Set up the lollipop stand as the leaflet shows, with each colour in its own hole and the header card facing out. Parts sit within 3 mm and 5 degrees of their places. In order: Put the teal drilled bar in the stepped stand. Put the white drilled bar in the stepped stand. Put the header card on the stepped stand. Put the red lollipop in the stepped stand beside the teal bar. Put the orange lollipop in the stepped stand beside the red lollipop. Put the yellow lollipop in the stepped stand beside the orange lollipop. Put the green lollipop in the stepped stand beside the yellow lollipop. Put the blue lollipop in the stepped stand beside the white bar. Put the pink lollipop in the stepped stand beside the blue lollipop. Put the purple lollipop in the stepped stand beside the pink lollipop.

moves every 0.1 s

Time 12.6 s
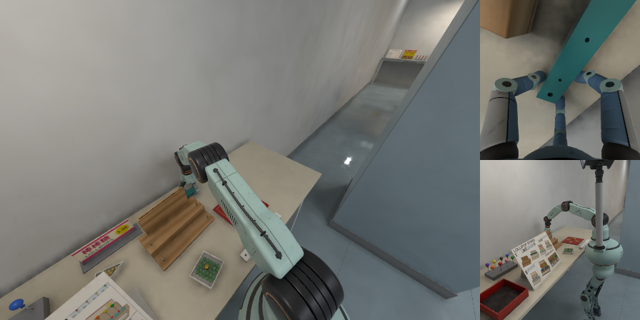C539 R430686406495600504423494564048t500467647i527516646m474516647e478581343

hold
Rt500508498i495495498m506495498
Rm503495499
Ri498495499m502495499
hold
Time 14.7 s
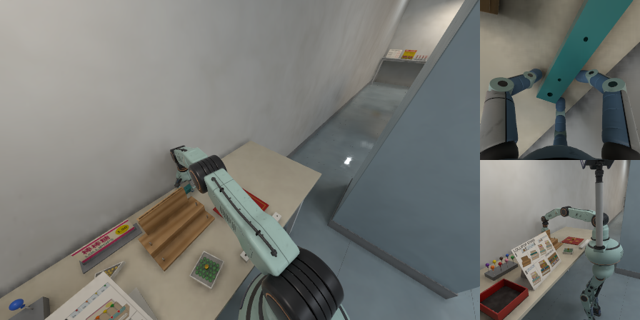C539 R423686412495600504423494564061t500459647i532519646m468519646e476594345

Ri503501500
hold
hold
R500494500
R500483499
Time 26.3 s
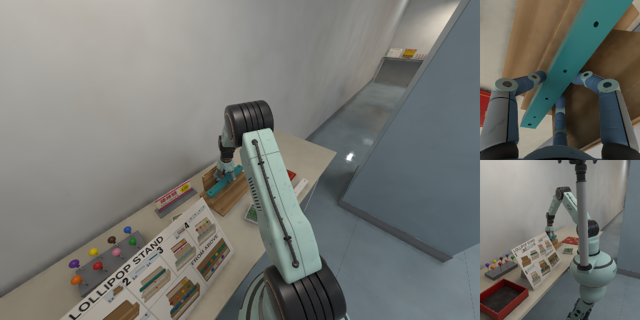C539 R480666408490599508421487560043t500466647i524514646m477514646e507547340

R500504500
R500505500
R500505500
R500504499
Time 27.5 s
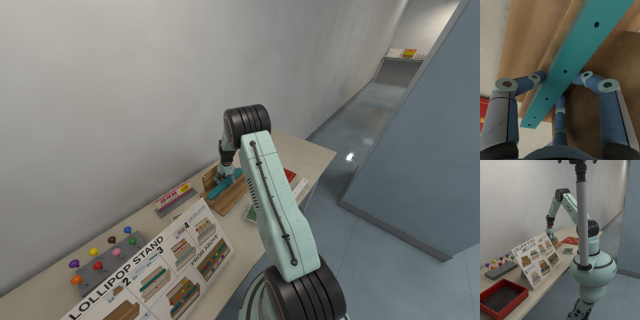C539 R480671408490599508421487560043t500467647i524514646m476515646e506551342

hold
Rt500508498i500496500m501496499
Rt500503499i500498500m500498500
Rt500499500i501500500m499500500
Rt500497500i502501500m497501500
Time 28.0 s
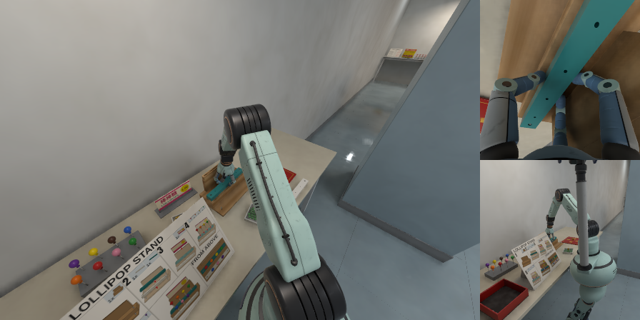C539 R480671408490599508421487560045t500466647i524515646m476515646e506551342

Rt500496500i505502500m495502500
Rt500496500
Rt500499500
R499500500t500501500i503502500m496502500
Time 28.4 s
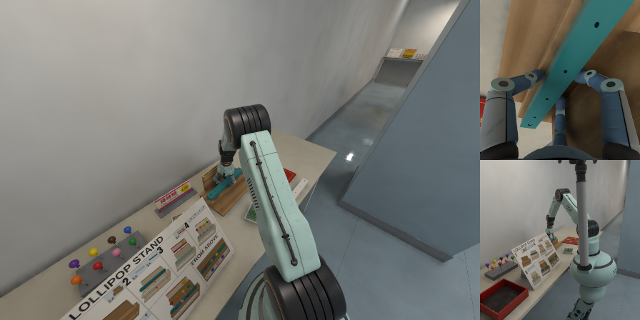C539 R480671408490599508421487560054t500461647i529517646m472517646e506551342

hold
Ri502501500
R500499501
R501490500i501500500m499500500
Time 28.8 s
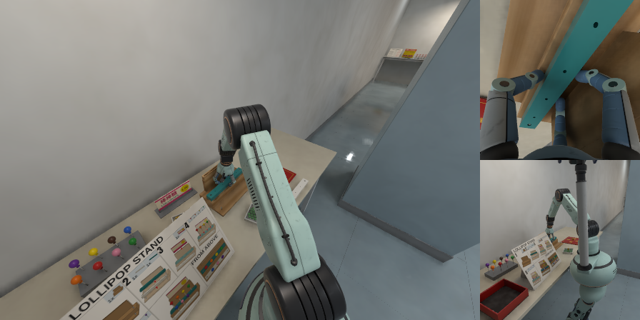C539 R480671409490599508421487560057t500463647i531518646m469519646e506551342

R503478499
R518480497
R537490496500501500500
R548498496
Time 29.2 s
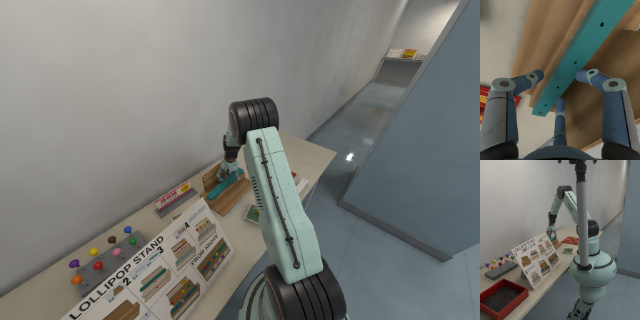C539 R488664408490599509422487561058t500463647i531518646m468519646e511545339

R552500496500501500500
R551501495500501500500
R551502495500501500500
R552502495500501500500
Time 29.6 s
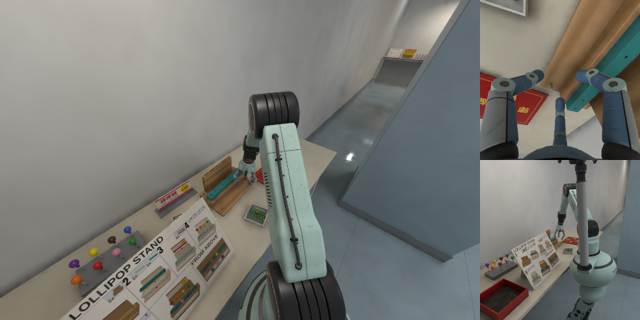C539 R511664406489599509423486562058t500463647i531518646m468519646e522541338

R551502495500501500500
R552501495
R551501495500502500500
R551502495
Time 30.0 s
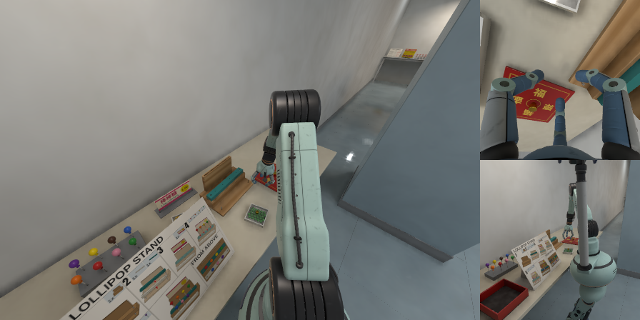C539 R533665404488599510424485563058t500463647i531518646m468519646e533540338

R551503495
R551502495501501499500
R552501495
R551502494500501500500
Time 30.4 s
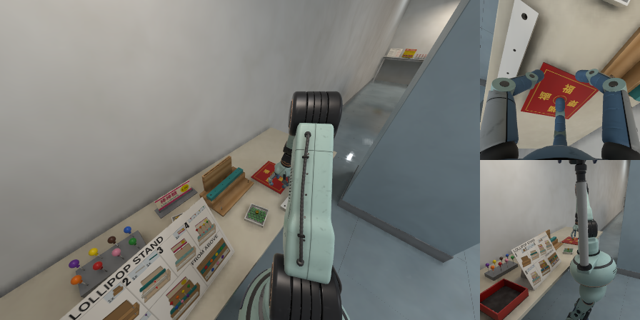C539 R556666401488599511425484564058t500463647i531518646m468519646e545541337

R550502495
R548503496500502500500
R545506496
R531512498
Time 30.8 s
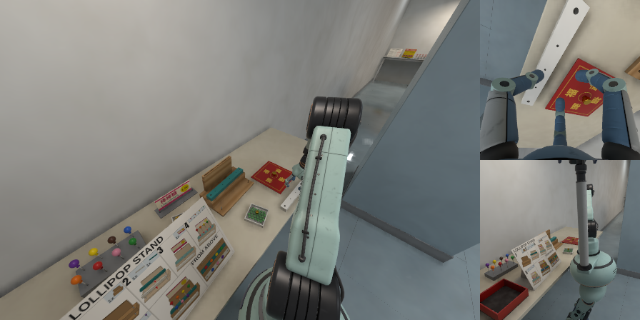C539 R577667399488599511426484565058t500463647i532518646m468519646e557544337

R514518500
R504514501
hold
hold
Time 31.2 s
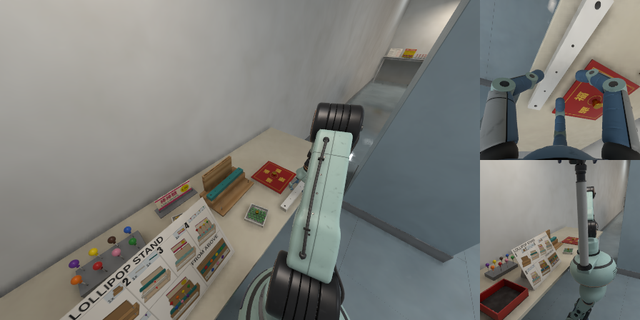C539 R581673399488599511426484565058t500463647i532518646m468519646e560548339

hold
hold
R499509502t500498500i502501501m498501501
R498518504501501500500
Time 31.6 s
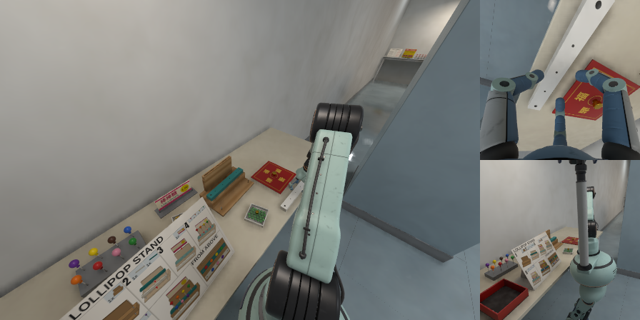C539 R581674400488599511426484566058t500462647i532518646m468519647e560549340

R497523504i502501500m498501500
R497524503
R497520502
R498514502500500500500
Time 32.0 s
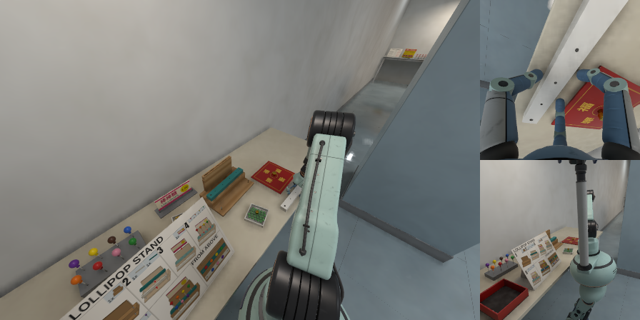C539 R580684401488599511427483566062t500461647i534519646m466520647e561555344

R499507501
hold
hold
Rt500506500i495497500m505497500
Rt500512500i490494500m510494500
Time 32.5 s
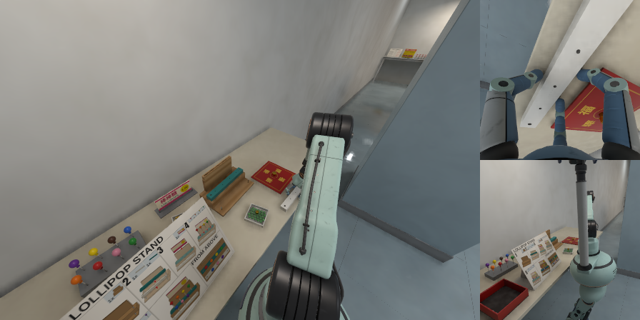C539 R580686401488599511427483566060t500462647i533519646m467519647e561557345

Rt500503500i499499500m502499500
Rt500502499i497498499m503498499
Rt500504498i495497498m504496498
Rt500505498
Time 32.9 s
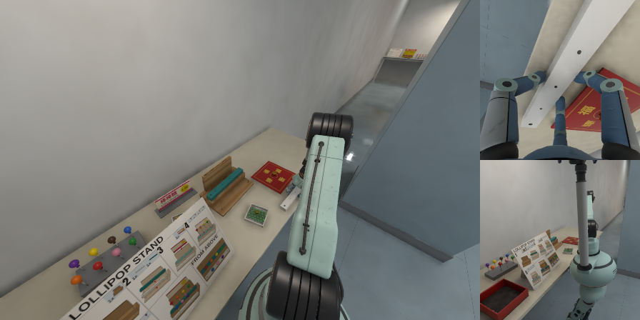C539 R580686401488599511427483566048t500467647i527516646m473517646e561557345

Rt500507498i494495498m506495498
Rt500508498i496495499
R500499500
R500496500i498496499m503495499
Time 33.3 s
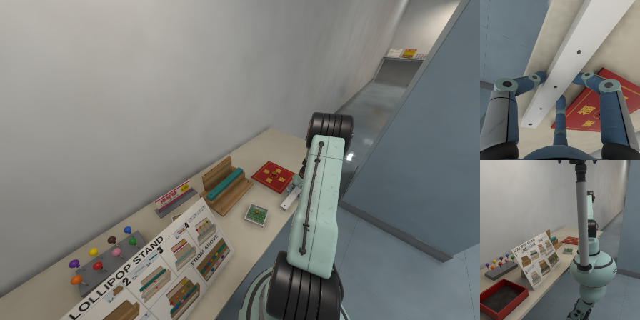C539 R580686401488599511427483566045t500467646i525515646m475516646e561557345

R500491500t500507498i498495499m502495499
R499482500
R495475500
R481471499
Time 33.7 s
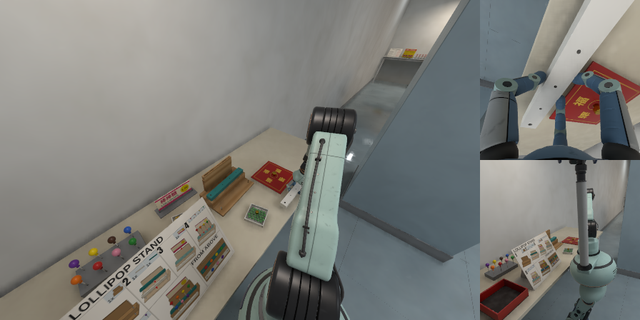C539 R578677401488599512427483566045t500467646i525515646m475516646e560552343

R467471498500499500500
R456477498i499495499m501495499
R452484498499498500500
R451490499
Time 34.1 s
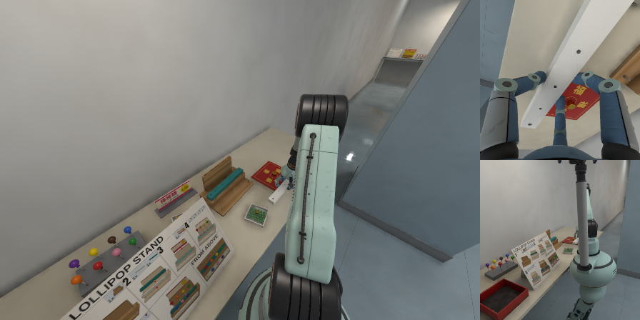C539 R561669400488599511426484565045t500467646i525515646m475515646e548542338

R450493499
R449495498500498501500i500495499m500495499
R450496497
R451495498500499500500
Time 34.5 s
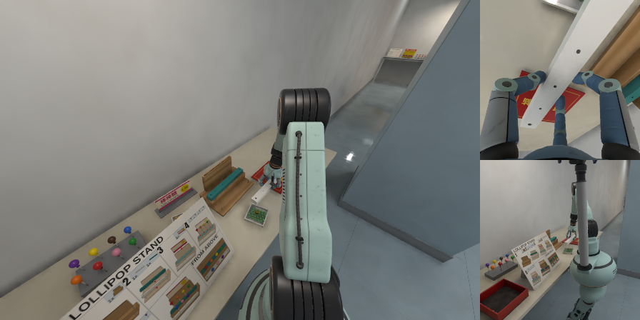C539 R536666399488599511424484563045t500467647i525515645m475515645e536539337

R450495498500498500500
R450496498
R449497498
R450500498500499501500
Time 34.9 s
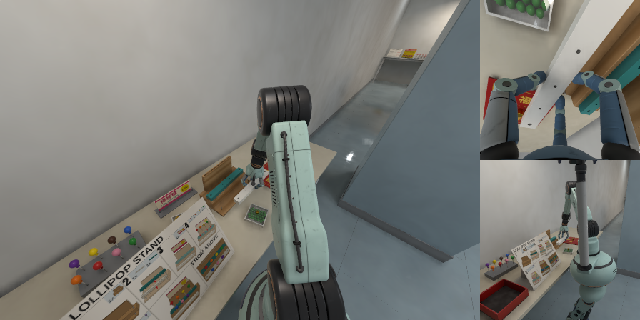C539 R517665398488599511423484562045t500466647i525515645m475515645e525537335

R451504498500498501500
R456510498499498500500
R462515499
R476518499500499501500
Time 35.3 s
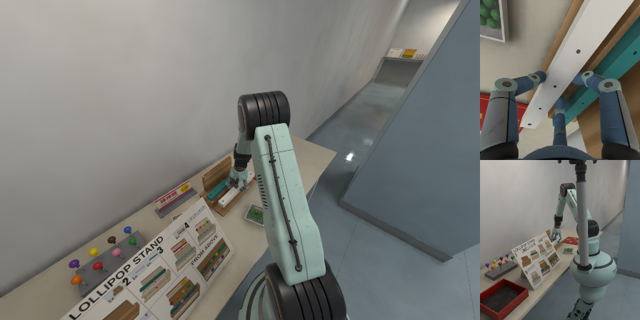C539 R495670398488599509422485560045t500466647i525515645m475515645e515541336

R490518499
R498510500
R500503500
hold
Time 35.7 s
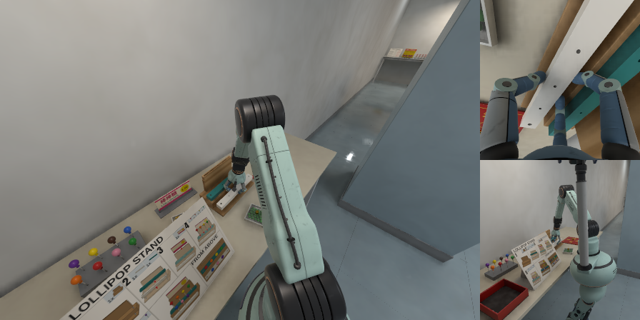C539 R494674397487599510422484560045t500466647i525515645m475515645e513544339

hold
hold
R500502501
R500504501501500500500
R500505500501500501500
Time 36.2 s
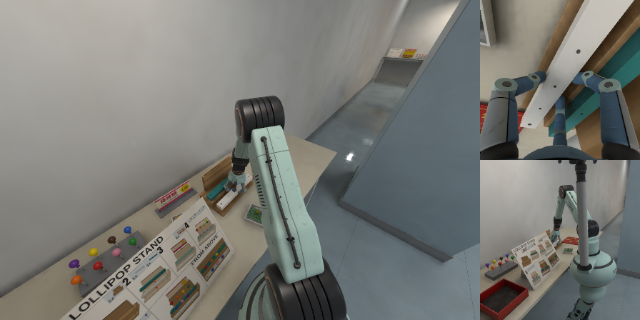C539 R494675398487599510422484560045t500466647i525515645m475515645e513544339

R500505500
R500504500
R500504500
R500505500501500500500
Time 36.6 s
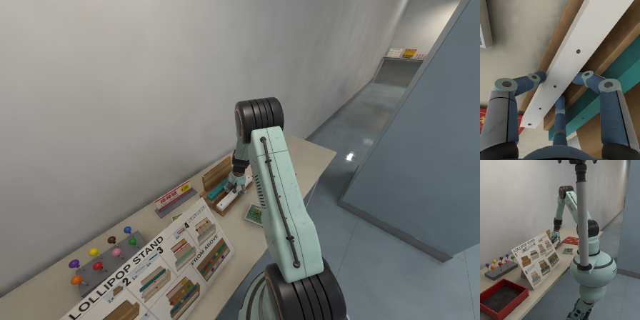C539 R494677398486599511422483560045t500466647i525515645m475515645e513546340

R500505500
R500504499501500501500
R500504500
R500504500
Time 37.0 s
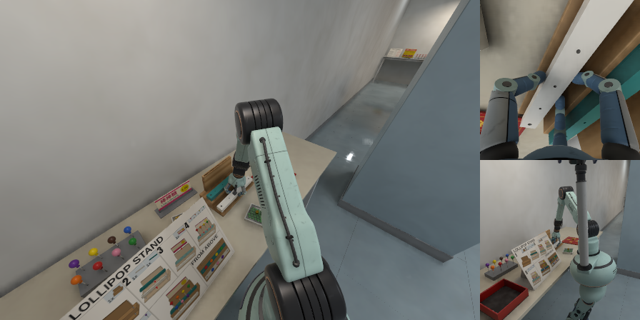C539 R494680398486598512422481560045t500466647i525515645m475515645e513547341

R500504500
R500504500
R500504500
R499503500
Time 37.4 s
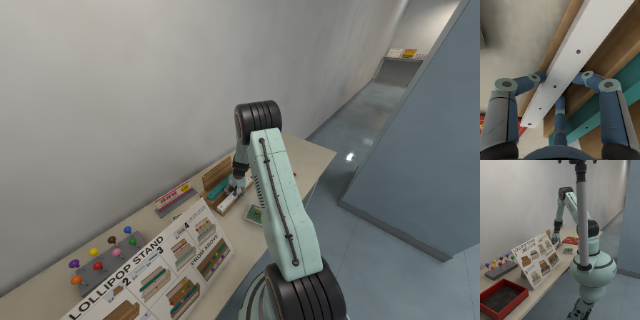C539 R494682398486598512422481560045t500467647i525515645m475515645e512548342

R500502500
hold
hold
R500500500i496497499m505497499
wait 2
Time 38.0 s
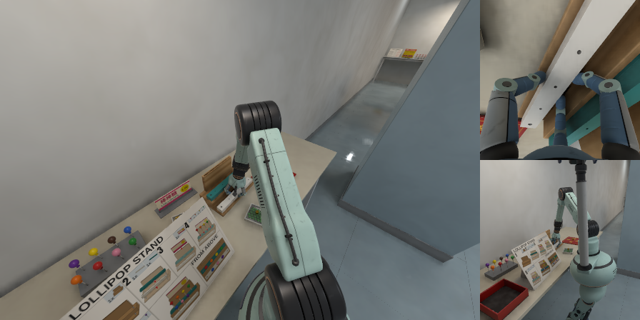C539 R494682398486598512422481560044t500467646i524516645m476516645e512548342

hold
R500500500i497496499m502495499
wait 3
Rt500506499i499496499m501496499
R499501500t500502500i499499500m500498500
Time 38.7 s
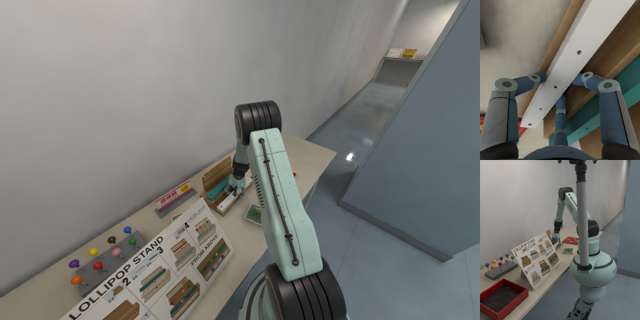C539 R494682398486598512422481560043t500467646i523515645m477516645e512548342

Rt500499500i501500500m499500500
R499501500t500497500i503502500m497502500
Rt500496500i504502500m497502500
hold
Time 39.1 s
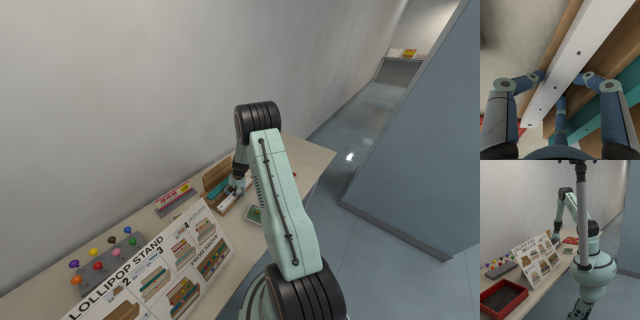C539 R494682398486598512422481560049t500464647i525517645m474517646e512549342

Rm498501500
Ri502501500
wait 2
R500499500i501502500
R500488500t500499499i501502500
